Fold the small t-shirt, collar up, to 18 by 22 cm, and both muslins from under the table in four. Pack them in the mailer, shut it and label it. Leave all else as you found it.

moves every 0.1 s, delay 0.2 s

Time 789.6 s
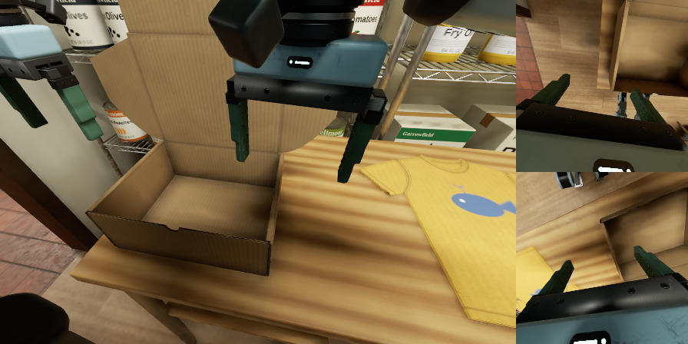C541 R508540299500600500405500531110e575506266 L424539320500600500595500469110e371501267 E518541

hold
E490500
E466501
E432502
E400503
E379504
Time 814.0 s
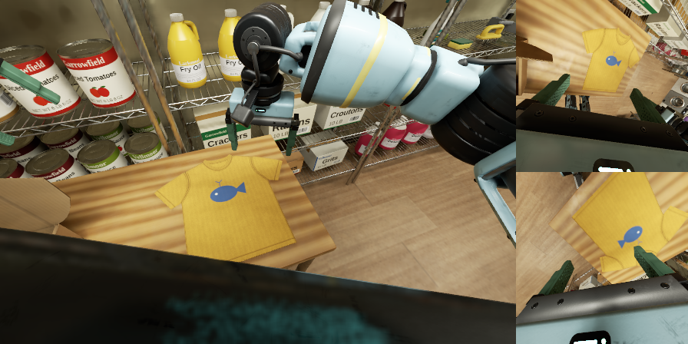C550 R500580333500600500401500513110e570536303 L399556327540588526578453540110e353537246 E508550

L530500505501503497500
L530498505501503497500
L530496504502503498500
L530494503502503499500e504503521
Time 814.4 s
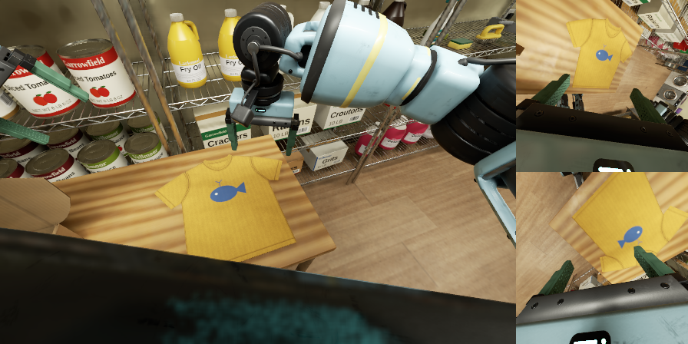C550 R500580333500600500401500513110e570536303 L412557329546585526577448536110e354542255 E508550

L529493502502504500500e505499520
L528492501503504500500e505496517
L527495500502503501500e506497518
L524493500502502501500e507495518
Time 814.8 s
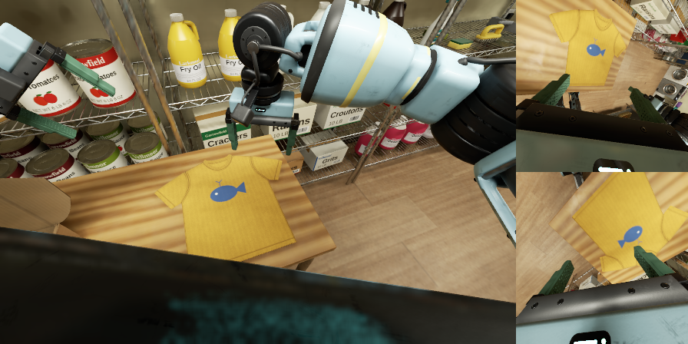C550 R500580334500600500401500513110e570536303 L424554331548584526578446531110e357543263 E508550

L522493499502503502500e506493515
L520493498503503502500e506492513
L519493498503502502500e505492511
L517495498502501502500e505491510
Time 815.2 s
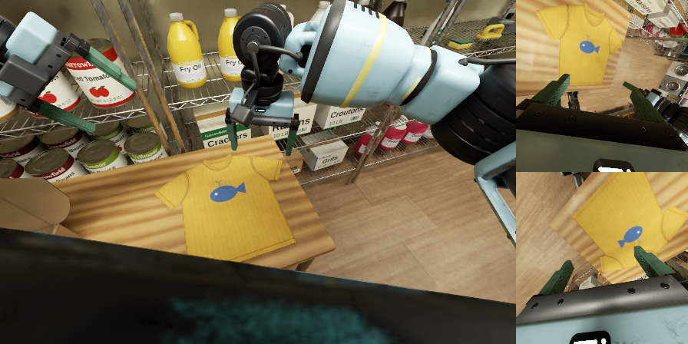C550 R500580333500600500401500513110e570536303 L435552331547584527581447526110e359540270 E508550

L514494497502501502500e505490508
L512495497502502502500e505491507
L510496498502502502500e505492507
L509497498501501502500e504493506
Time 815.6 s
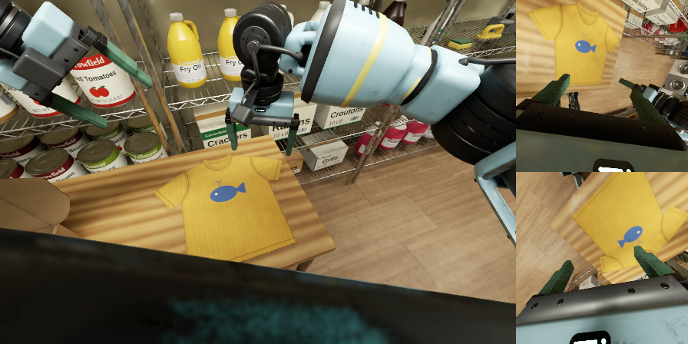C550 R500580333500600500401500513110e570536303 L441549330545585529583448522110e361536274 E508550

L507499498501500502500e503496505
L506497499e502496503
L504498499e502496502
Le501496500
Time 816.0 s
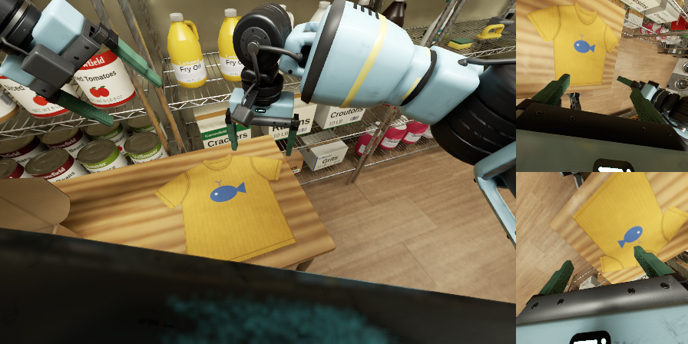C550 R500580333500600500401500513110e570536303 L445548329543585530585450520110e363534276 E508550

L501499500
hold
hold
hold
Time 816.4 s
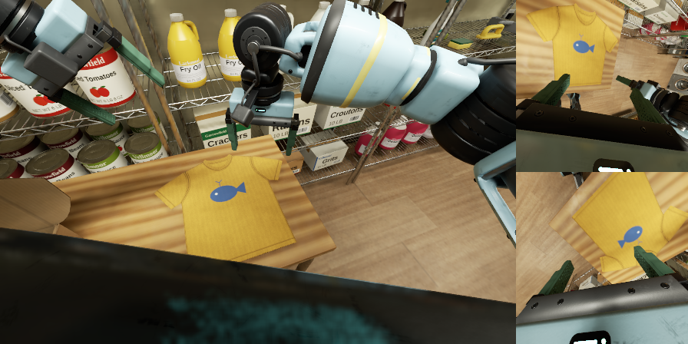C550 R500580333500600500401500513110e570536303 L446547329543585530585450520110e363533276 E508550

R500500500500501500500 L500501500500500501500
R501502500500504500500 L503503503
R502504500500508500494 L507505508500500502494
R504507501500512500500 L511508513499500503500
R506508501500516500493 L514510516498500504495
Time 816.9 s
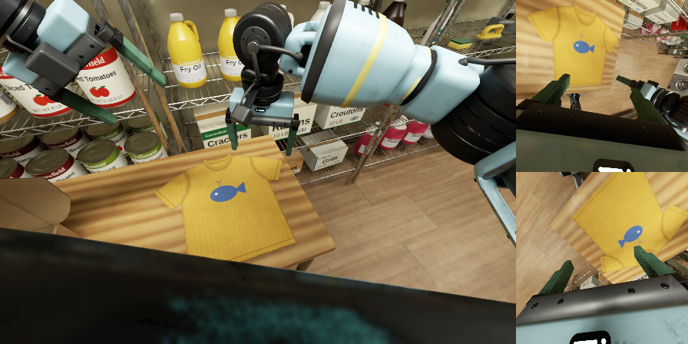C550 R501581333500600500401500517110e571537303 L447548330542586530585451520110e364532278 E508550

R507509500500518500500 L515511517498499504500
R506508500500518500497 L515512517499499504496
R505508499500518500500 L514512517499499504500
R505508499500518500496 L513512517498499504496
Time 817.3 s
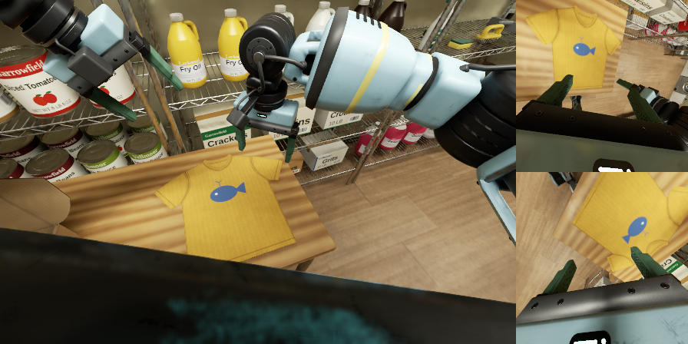C550 R503584333500600500408500540097e573538303 L453552337537589528587457522096e371531287 E508550

R505508499500518500500 L513512517498499504500
R505508498500518500496 L513512516498499504496
R505508498500518500500 L512512516499499504500
R505508498500518500496 L512512516499500504496
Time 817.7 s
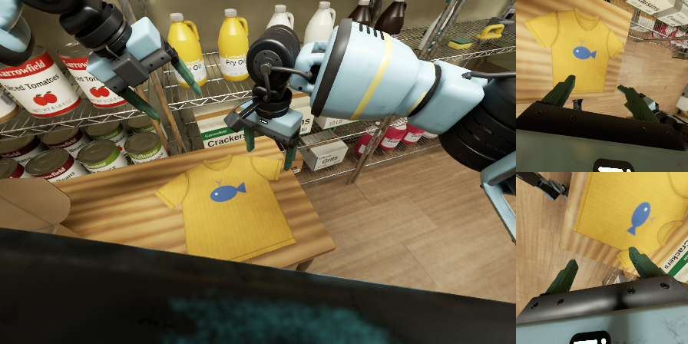C550 R505588333500600500422500563089e576540303 L458558344531592526590463524088e378530295 E508550

R504508497500517500500 L512513515498500505500
R504507497500517500496 L511513515498499505496
R504507498500518500500 L511512515499499504500
R503507497500518500496 L510513515499499504497
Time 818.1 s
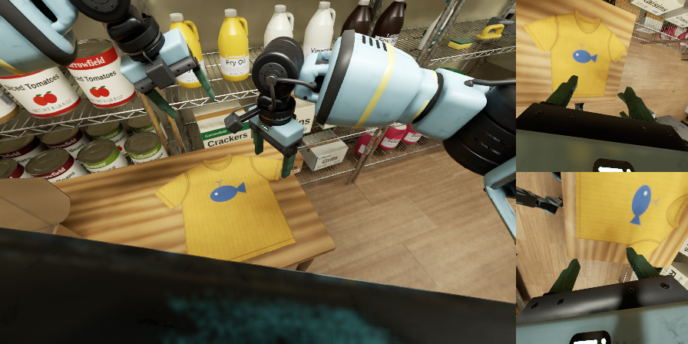C550 R507591332500600500441500581081e578541302 L464563351525594523592470526080e386530302 E508550

R502507497500518500500 L509513515499499504500e517498511
R503507497500518500496 L509513514498499504496
R503507496500518500500 L508513514498499504500
R502506496500518500496 L508514514498500504496
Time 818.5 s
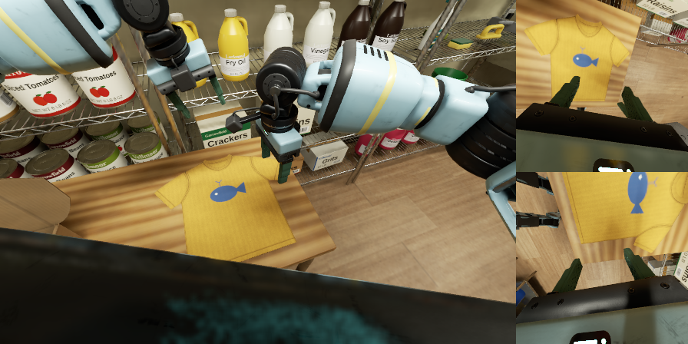C550 R508594331501600500465500594073e580543302 L468569357519596521593476528073e394529307 E508550

R501506497500517500500 L507513514499500504500
R501506496500517500500 L507513513499499503497
R501506496500518500500 L506514513498499503500
R501505496500518500495 L506514513498500502497
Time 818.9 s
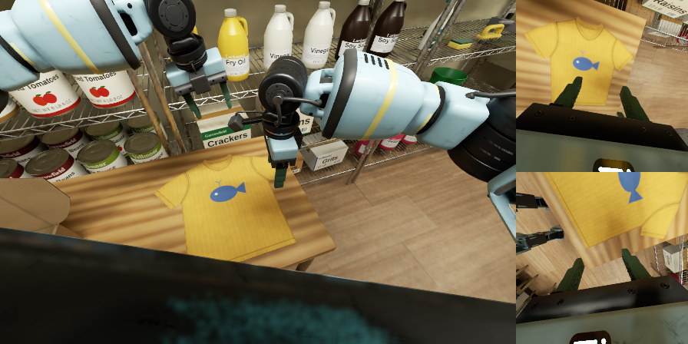C550 R509597329501600500491500600069e581544302 L471574363513597519594482529066e401531312 E508550

R501505495500518500500 L507514513498500502500
R501506494500518500497 L506514512498500501497
R500506494500518500500 L506514512498500501500
R500505494500518500497 L506514512498500502500
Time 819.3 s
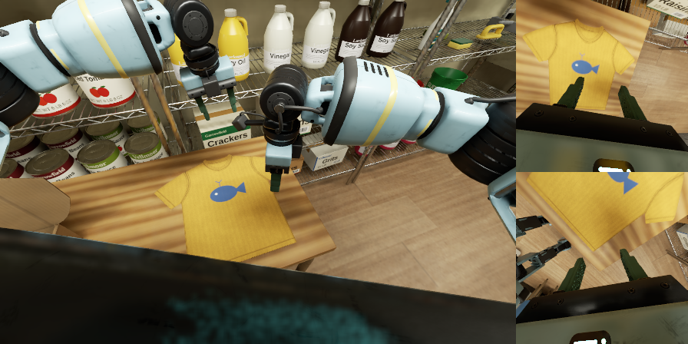C550 R510599327501600500518500598061e582546301 L474581369510598515594486530060e408533315 E508550

R500505494500517500500 L506515512497500502500
R501505493500517500497 L506515512497500502495
R501505493500518500500 L505516512
R500505492500518501497 L505516512498500502497e518504504
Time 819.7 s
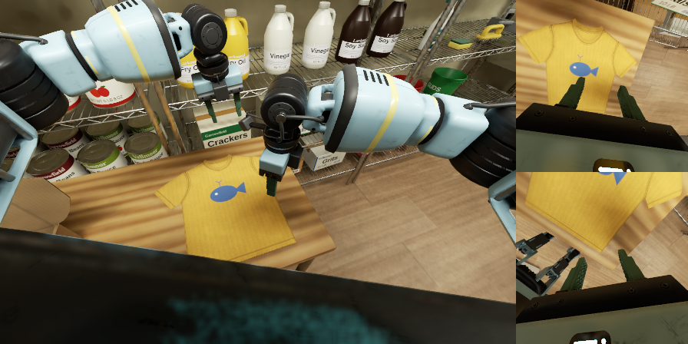C550 R510602324501600500543500590055e583547301 L476587374507599511595490531056e415537318 E508550

R500505492500518501500 L504515512498499502500
R500505492500518500497 L505515511498499502497
R500504491500518500500 L504516511498500502500
R500504491500518500500 L503516511497500501497
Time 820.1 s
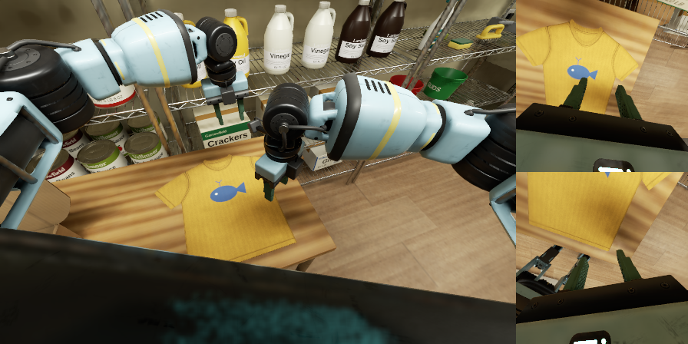C550 R510604321500600500566500575049e584548301 L478593379505600508595493531049e423539320 E508550

R500504491500518500500 L503516511497500501500
R499505491499518500495 L503516510498500502497
R499504490499518500500 L502516510498500502500
R499503491500517500500 L501516510498500502500
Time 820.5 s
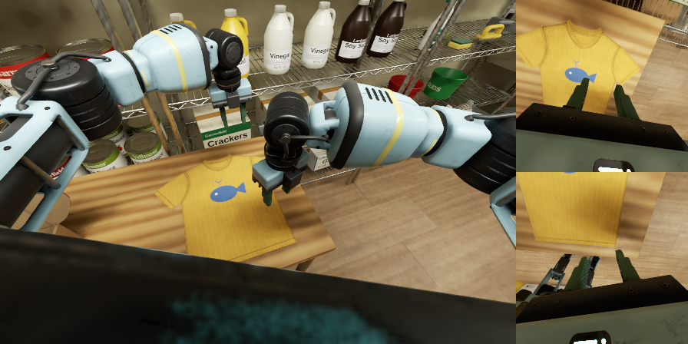C550 R510605317500600500583500555044e585550300 L480600384503600503595496532043e433544321 E508550

R499503492500514500500 L501513508
R499502494500510500500e499498500 L501509506499500501500
R499501497 L500505503
R499500499500501500497
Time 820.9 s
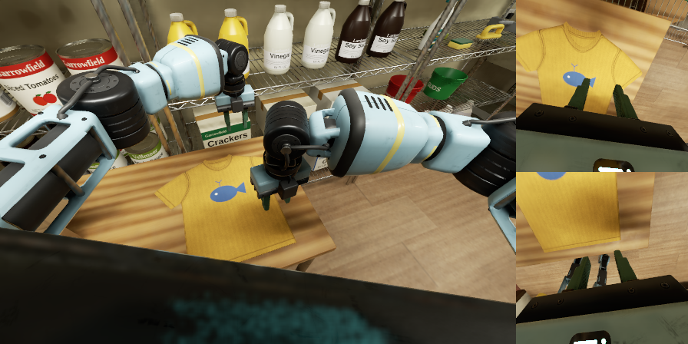C550 R509607313500600500594500535044e585550300 L480607387500600501595499532043e442547321 E508550

R500501500500500500497
R500500500
hold
hold
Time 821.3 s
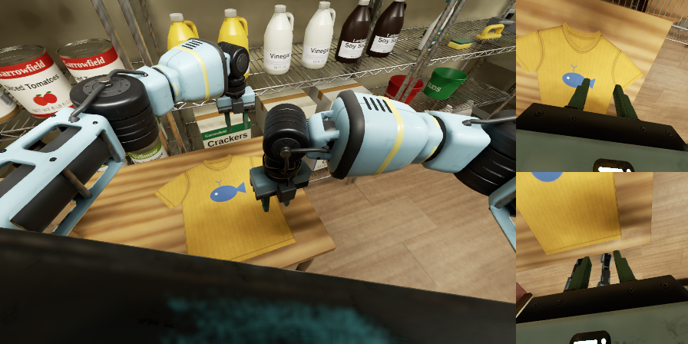C550 R509607313500600500595500532041e585550300 L480608388500600500595500532043e443548321 E508550

R500503500499500500500 L500504500
R500510500e500514505 L500513499499500500500e495515505
R500518499498500500500e501528510 L500522499498500500500e487529511
R500524499e502538513 L500529499498499500500e481540515
R500524501e502537513 L500525501e481540513
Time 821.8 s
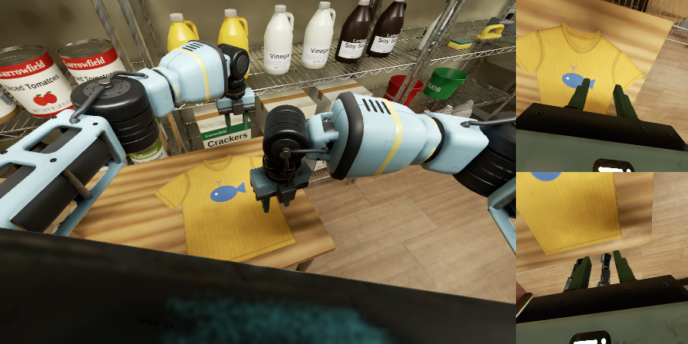C550 R509609311500600499595501532041e585555301 L480610386500600499595500531043e441553321 E508550

R500524500e501535511 L500523501500500500500e486538510
R500522499e500532510 L500521500e489536509
R500519500e500530509 L501517500e490533508
R500518501e500529508 L500517500501500500500e491532507
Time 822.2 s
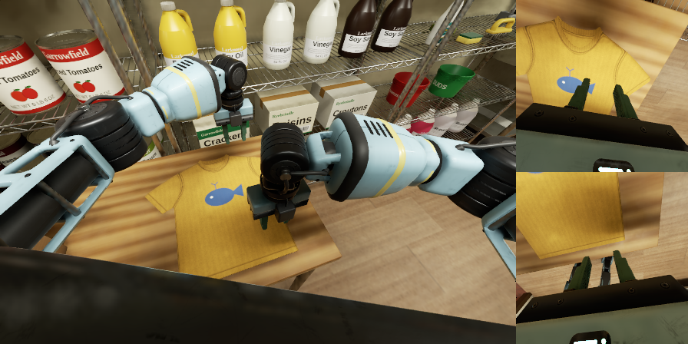C550 R508609301500600497595501532041e584560295 L479612376500600497595501532043e433559316 E508550

R500519500e499529507 L500518500e493532506
R500519500e499528507 L500517500e495532505
R500520500e499529506 L501518500e497533504
R500518500501500500500e499528505 L501518500501500500500e498531504
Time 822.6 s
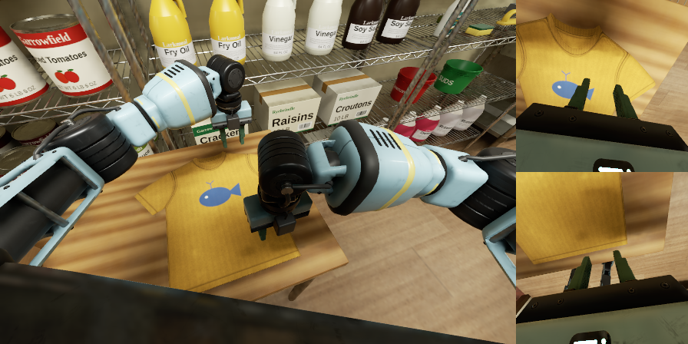C550 R507607295500600498595501532041e583561292 L478608370500600498595501532043e429562312 E508550

R500518501e499526504 L500518501e499530503
R500518501e499525504 L500516501e500529502
R500520500e498527504 L500518500e502532502
R500518500501500500500e498526504 L501516500e502532501
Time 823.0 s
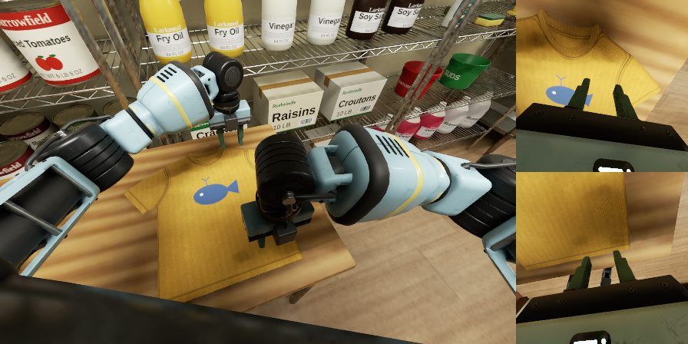C550 R506604291500600499595500532041e582562290 L477605366500600499595500532043e428565309 E508550

R500513501e498523504 L501513500501500500500e503529501
R500506501e498514502 Le504520500
Re499506500 L500501501
hold
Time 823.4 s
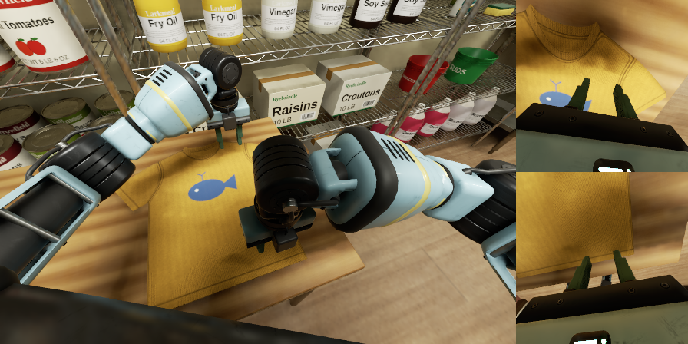C550 R506601288500600500595500532041e581562288 L477602363500600500595500532043e429567306 E508550

hold
L500502499
hold
R500504498 L499504503
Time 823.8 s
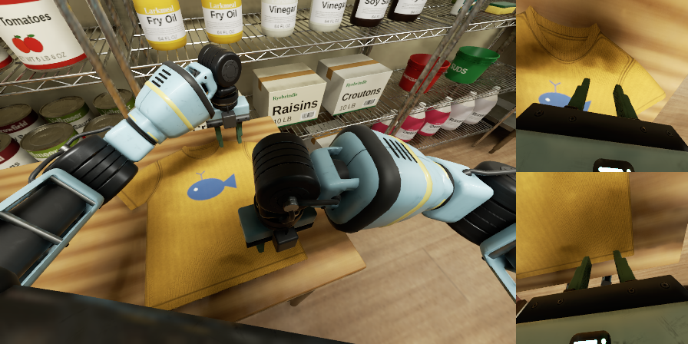C550 R506601288500600500595500532041e581562288 L477601363500600500595500532043e429567306 E508550

R500510495e503494501 L498510509
R500515494e504493501 L498514513
R501515494 L499515513
R501515493 L499515513
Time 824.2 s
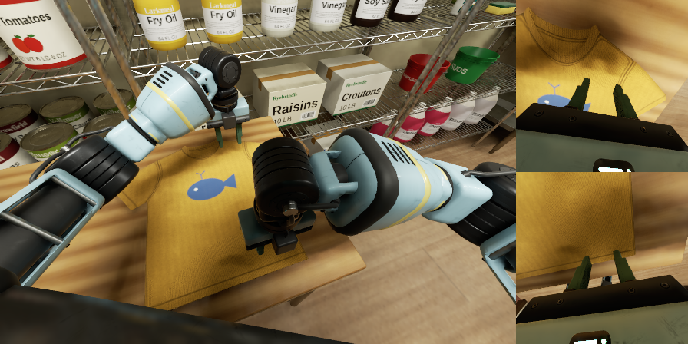C550 R506603286500600500595500532041e582560288 L476604365500600500595500532043e431566306 E508550

R501516493501500500500 L498516513
R500513495 L498513510
L499506505
R500501499
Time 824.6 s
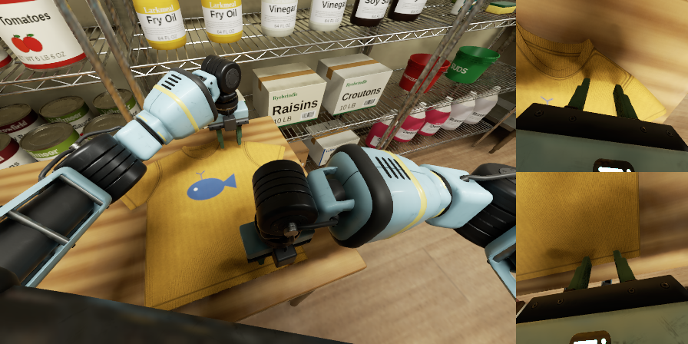C550 R506610284500600500595500532041e583564287 L476610370500600500595500532043e435566307 E508550

hold
hold
R500501500 L500502500
R500502500 L500503500
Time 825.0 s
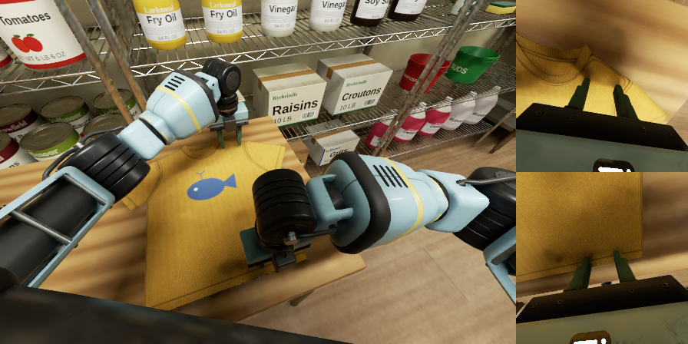C550 R506611283500600500595500532041e583564287 L476611371500600500595500532043e435566307 E508550

R500503500 L500504500
R500503500 L500504500
R500503500 L500504500
R500503500 L500504500
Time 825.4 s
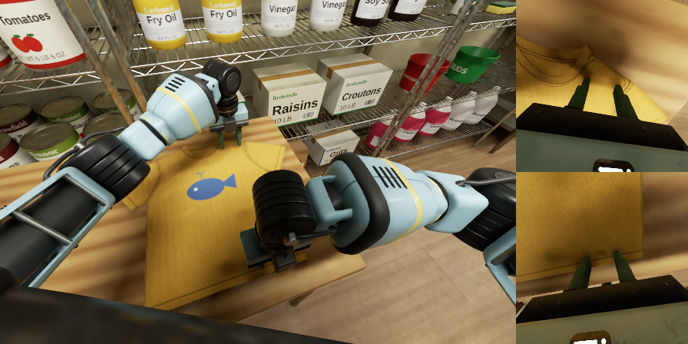C550 R506611283500600500595500532041e583564287 L475612371500600500595500532043e435566307 E508550

R500503500 L500504500
R500503500 L500504500
R500503500 L500503500500500500497
R500503500 L500504500500500500496
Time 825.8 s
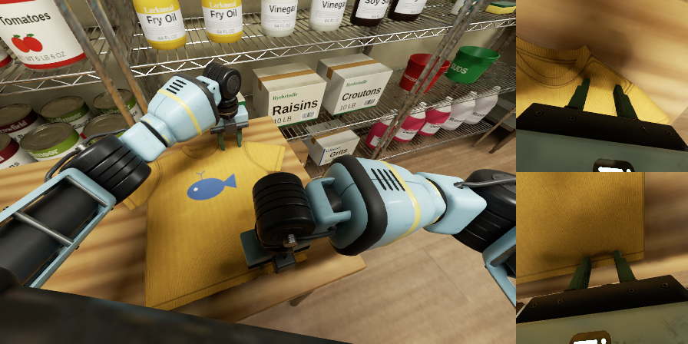C550 R506613283500600500595500532041e583565287 L475613371500600500595500532043e435567306 E508550

R500503500
R500503500
R500504501
hold
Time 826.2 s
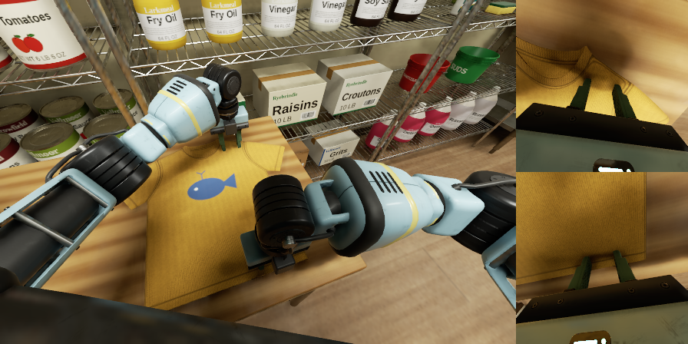C550 R506614283500600500595500532041e583566287 L475614372500600500595500532040e435567307 E508550

R500504500 L500504500
R500503500 L500504500500500500503
hold
hold
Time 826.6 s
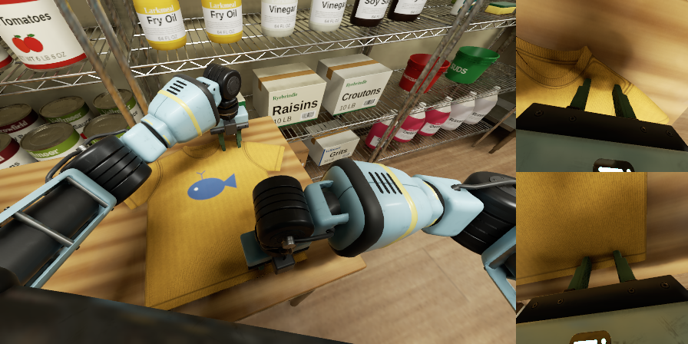C550 R506614283500600501595500532041e583566287 L476614372500600500595500532042e435567307 E508550

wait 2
R500503500499500500496 L500504500499500500494
hold
L500504500500500500500
hold
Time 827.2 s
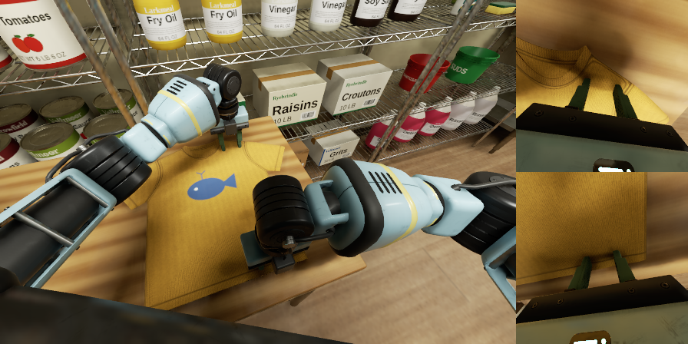C550 R506614283500600500595500532037e583566287 L476614372500600500595500532037e435567307 E508550

R500503500500500500494 L499504500500500500495
hold
hold
hold
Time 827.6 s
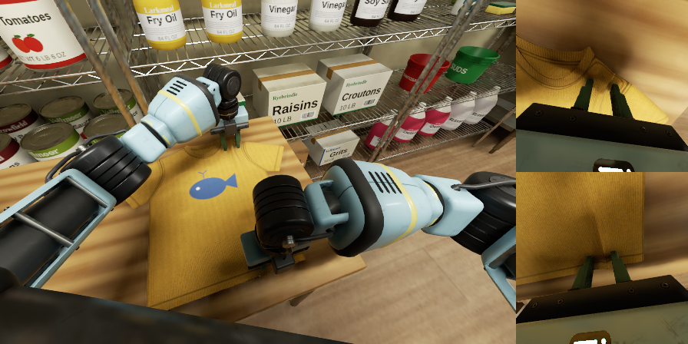C550 R506614283500600500595500532032e583566287 L476614372500600500595500532032e435567307 E508550

R500502501500500500495 L500504500500500500494
hold
R500503500
hold
R500503500500500500494 L500504500499500500495
hold
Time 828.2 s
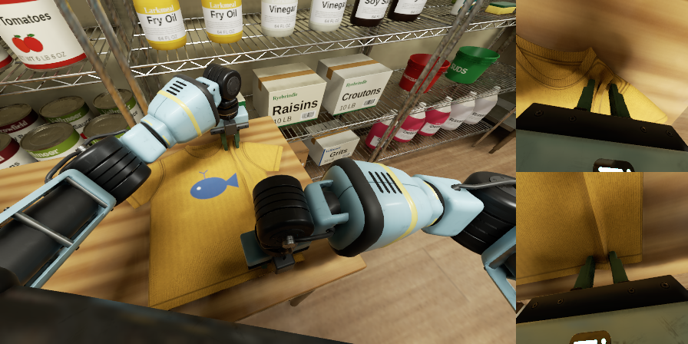C550 R506614283500600500595500532027e583566287 L476614372500600501595500532027e435567307 E508550

hold
hold
R500502500499500500495 L499503500500500500495
hold
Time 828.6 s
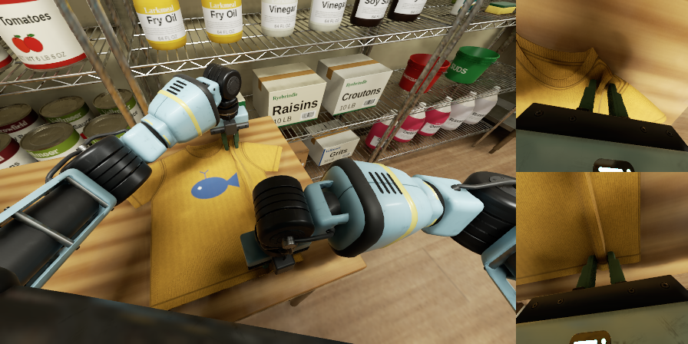C550 R506614283500600501595500532022e583566287 L476614371500600500595500532022e435567307 E508550

R500503501 L500504500
hold
R501503500500500500494 L500504500500500500494
hold
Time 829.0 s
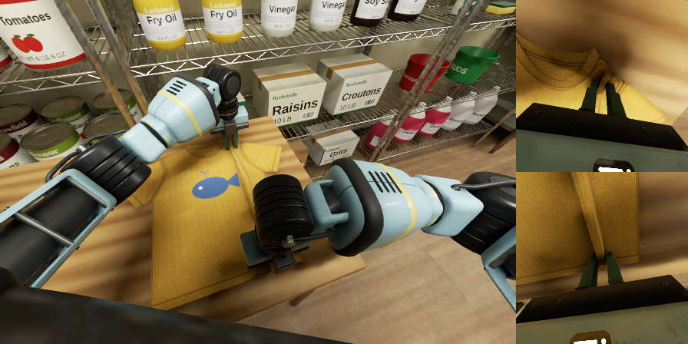C550 R506614283500600500595500532017e583566287 L476614372500600500595500532018e435567307 E508550

R500503500
hold
R500503500500500499496 L499504500499500500495
hold
hold
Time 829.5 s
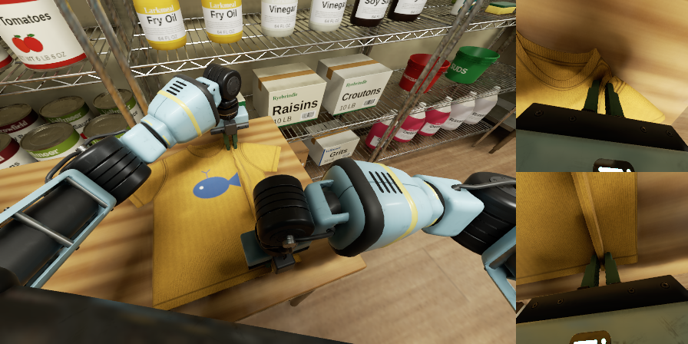C550 R506614283500600500595500532007e583566287 L476614371500600500595499532008e435567307 E508550

R500502500
hold
R500503500
hold
hold
hold
hold
hold
hold
hold
hold
hold
hold
hold
hold
hold
hold
hold
R500502500
hold
R500503500
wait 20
R500502500
hold
R500503500
hold
hold
hold
hold
hold
hold
hold
hold
hold
hold
hold
hold
hold
hold
hold
R501499501 L499501501500499500500
R502495502500499500500 L499497502500498500500
R504489503 L499492503501498500500
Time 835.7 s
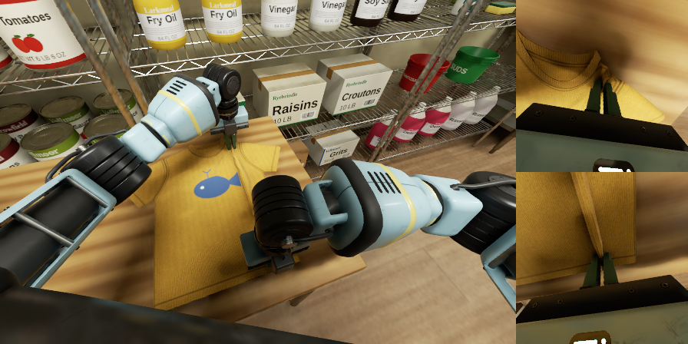C550 R506614283501600500595499532006e583566287 L476613371501600500595499532006e435567307 E508550

R505485503500498499495 L500486503501498499495
R505483503 L500483502500498499500
R505483504500498499500 L499484502500497499500
R507484505501497498500e503479503 L500484502501497498500
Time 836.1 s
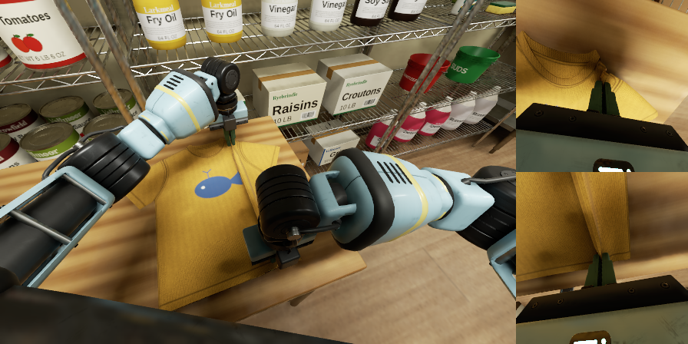C550 R508608285501600500594499534003e584562287 L475608372501600501594498535003e435565307 E508550

R507484505501497497500e503472504 L499484502501497498500
R506484504501497497500e503476503 L499484502501497498500
R507484504501497498500e503483501 L498485502501497498500
R507484505501497498500e503479501 L498485502501496497500
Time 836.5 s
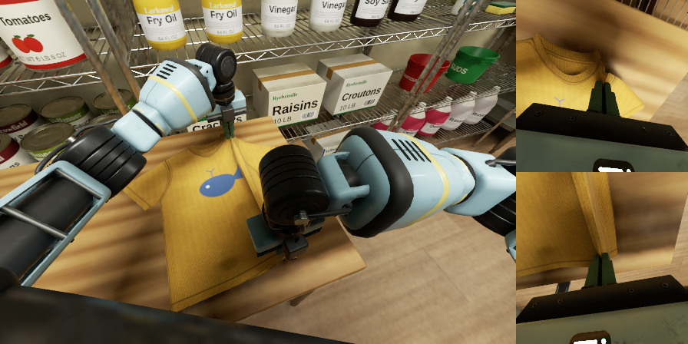C550 R511601287505600502592495538003e585553289 L475602373504600502592495539003e434562308 E508550

R507484505501496497500e503474501 L498484501501496497500
R507484506501496497500e503477500 L497484501501497497500
R508484506501497497500 L497484501502497498500
R508485506501497497500 L497485500501496498500
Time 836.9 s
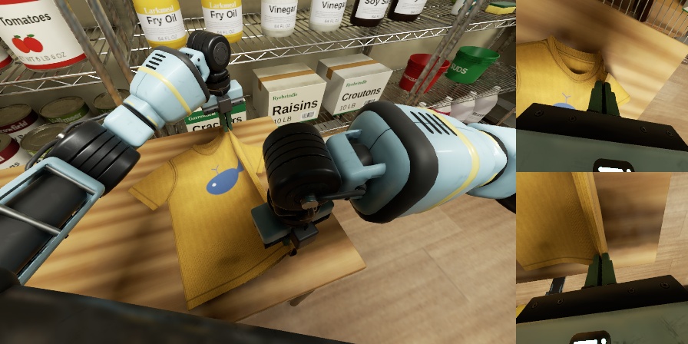C550 R514594289508600504590491543003e587544289 L474595374508600504590491543003e432560308 E508550

R508485505501497497500e504481498 L497485500501497497500
R506488504501497498500e503480498 L497488501501497498500
R504491504e503484498 L497491500501498499500
R503497502500499499500e501492499
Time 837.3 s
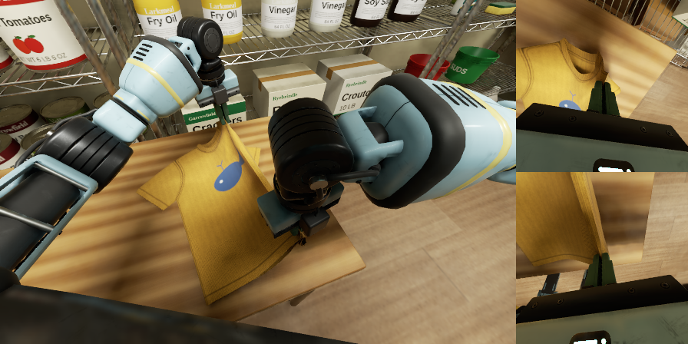C550 R517589291511599506587487547003e588537288 L473589374511599506587487547003e429559308 E508550

R501498501
hold
hold
hold
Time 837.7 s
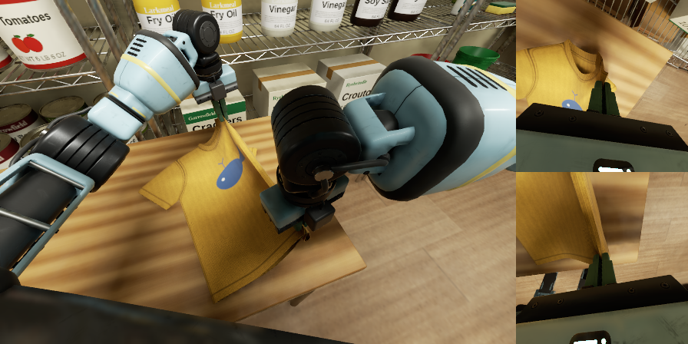C550 R518587292512599506587486547003e588534288 L472588374511599507587487548003e429559308 E508550

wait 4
R503495502501499499500 L499495500501498498500
R506489504501497498500 L498489500501497497500
R508483507502496497500e503479496 L496482500502496496500e497498501
R511479509503494495500e503470493 L496478500503495496500e490495500
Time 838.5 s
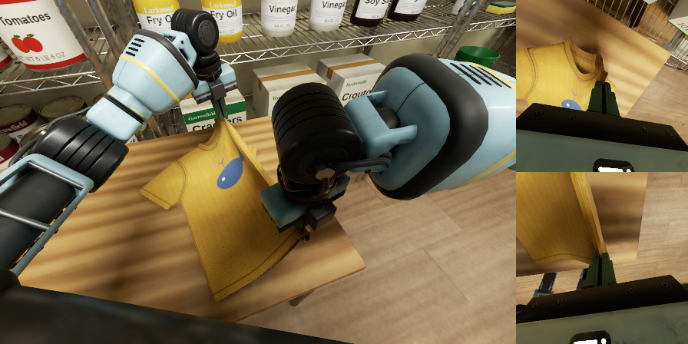C550 R519585293513599507586485549003e589533287 L472586374513599508585485550003e427559308 E508550

R512476509503494495500e503470492 L496477499504494495500
R512476509503494495500e504472491 L495477499503493495500
R512476510504494495500e503472490 L495476499503494495500e488492499
R513477511504494494500e503477491 L495477499503494495500e485490499
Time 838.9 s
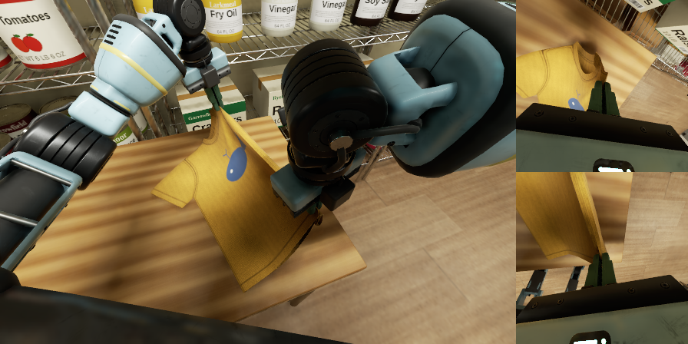C550 R524575296519597513580477555003e590520284 L470576373519597514580477556003e423557308 E508550

R512477511504494494500e503484492 L495478499504494495500e486493499
R511476512504493495500e504485492 L496477499504493495500e488495498
R512476512505493495500e504480489 L496476498505493494500e490497498
R513477512505493494500e504476486 L495476498505493494500e489498497
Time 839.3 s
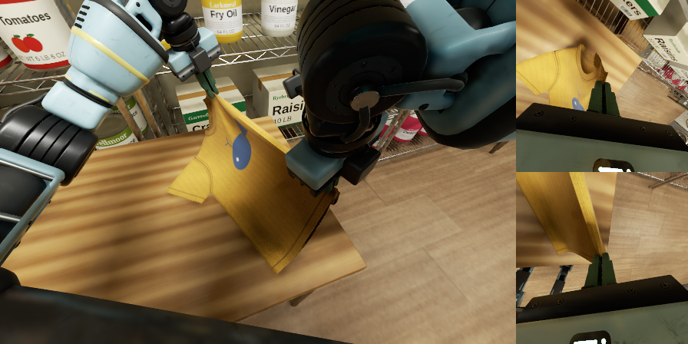C550 R529565301524595521573468561003e592512280 L468566373524595521572468561003e417554307 E508550

R512477512505493494500e503480487 L495477497505493495500e488495497
R511477512505493495500e504486490 L495477497505493495500e484492497
R511477513506493495500 L496477496505493495500e486492497
R511477513506493495500 L496478496505494495500
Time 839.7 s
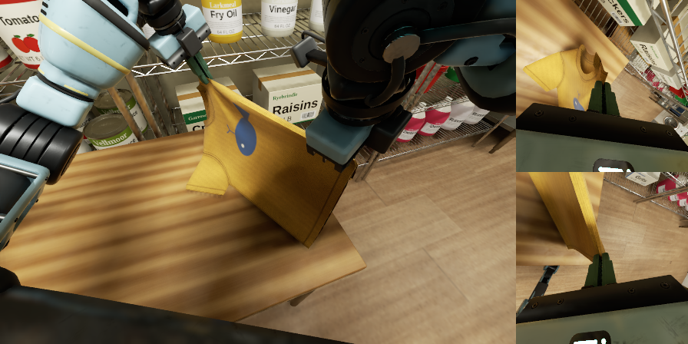C550 R534555307529591531563458565003e593504275 L466556372529591531562458566003e412552306 E508550

R511477513506493494500 L496477496505494494500
R511477513506493494500 L496477496506493494500
R511477514506493495500 L497477496506493495500
R511477514507493496500 L497478496507493496500
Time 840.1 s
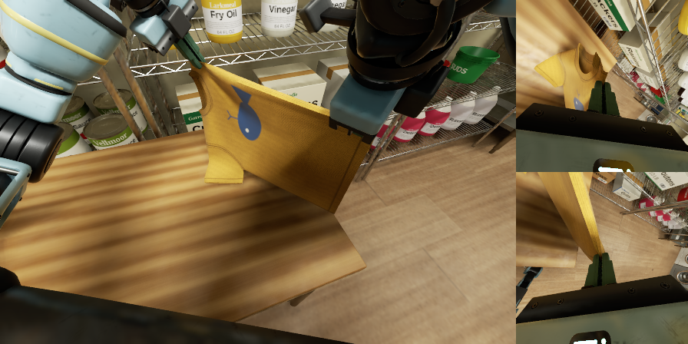C550 R538545312532585542552447567003e596500272 L464546370532585541552448567003e408550305 E508550

R510478514507493496500 L497477496507492496500
R509478514507493496500 L497478495507492496500
R509478515507493496500 L497478494507493496500
R509478514507493495500 L497478494507493495500
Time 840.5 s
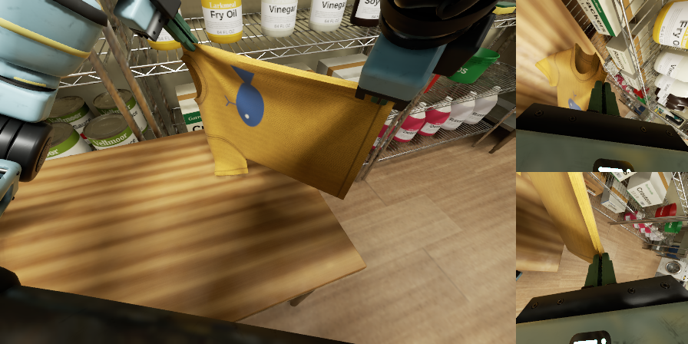C550 R543536319532579553542438566003e599498268 L463536368532578553541438567003e406549304 E508550

R510478514508493495500 L498478494507493495500
R509479514507493496500 L498479494507493496500e494494498
R507483512506494497500 L498483495506494497500
R505487509504496498500 L499488496504496498500
